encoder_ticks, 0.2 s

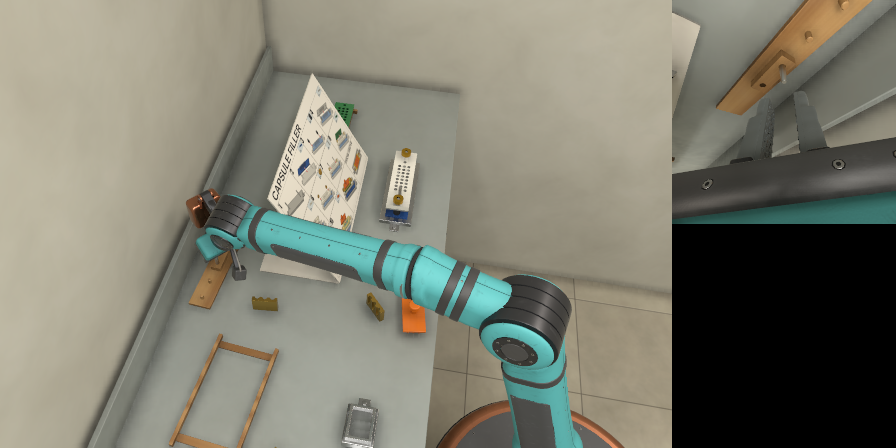R joints 30 13 87 -15 55 32, 753 -454 104, 26 -39 -88, 83 55 0, 21. Base. Camera 550 377 1185, -4 -64 -77, -100 6 1
2390,2199,3037,1880,2672,2414,21,0,0,2048

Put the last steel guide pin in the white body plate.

2403,2225,3041,1888,2625,2378,21,0,0,2048
